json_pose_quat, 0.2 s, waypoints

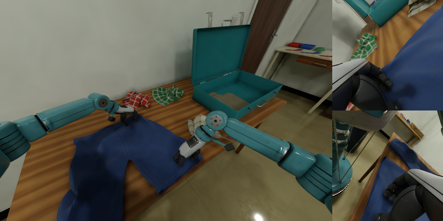R 451 -38 20, 0 0 -100, -49 87 0, 36, tips 15 21 124, 21 73 125, 4 72 125. L 636 288 21, 0 0 -100, -83 56 0, 35, tips 15 -22 124, 21 -72 126, 4 -73 125. Base. Head 9 40. Camera 196 13 509, 76 11 -64, 15 -99 0
{"right": {"position": [0.451, -0.038, 0.020], "rotation": [0.001, 0.252, -0.968, 0.000], "gripper": 0.036, "thumb": [0.015, 0.021, 0.124], "index": [0.021, 0.073, 0.125], "middle": [0.004, 0.072, 0.125]}, "left": {"position": [0.636, 0.288, 0.021], "rotation": [0.001, 0.468, -0.884, 0.001], "gripper": 0.035, "thumb": [0.015, -0.022, 0.124], "index": [0.021, -0.072, 0.126], "middle": [0.004, -0.073, 0.125]}, "base": [0.000, 0.000, 0.000], "head": [0.151, 0.701]}

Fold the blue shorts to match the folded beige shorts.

{"right": {"position": [0.451, -0.038, 0.018]}, "left": {"position": [0.636, 0.288, 0.018], "thumb": [0.015, -0.021, 0.125], "middle": [0.004, -0.072, 0.126]}}
